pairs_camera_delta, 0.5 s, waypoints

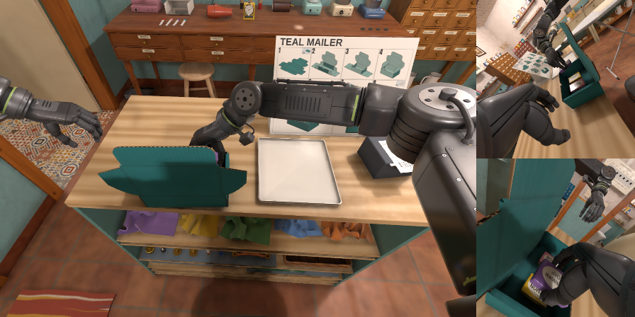R -79 10 563, -6 74 67, -100 -6 -3, 41, tips 12 9 104, 20 62 105, 5 62 106, -8 35 47, -18 35 43. L -363 -43 530, 13 61 78, -95 29 -6, 41, tips 13 -13 104, 18 -67 105, 4 -67 105, -11 -67 102, -23 -68 91. Base. Head 0 50. Camera 1372, 0 -64 -77

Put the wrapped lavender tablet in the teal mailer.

R: position x=-10 y=+44 z=+52 rotation rx=+0.3 ry=+0.0 rz=-0.1 grip=-15 thumb thumb_x=+1 thumb_y=+20 thumb_z=-3 index index_x=-1 index_y=-9 index_z=-2 middle middle_x=+0 middle_y=-10 middle_z=-2 ring ring_x=+0 ring_y=+0 ring_z=+0 little little_x=+0 little_y=+0 little_z=+0 | L: position x=+0 y=+0 z=+0 grip=+1 thumb thumb_x=+0 thumb_y=+0 thumb_z=+1 index index_x=+0 index_y=+0 index_z=-1 middle middle_x=+0 middle_y=+0 middle_z=+0 ring ring_x=+0 ring_y=+0 ring_z=+0 little little_x=+0 little_y=+0 little_z=+1 | base forward=+0 left=+0 turn_left=+0.0
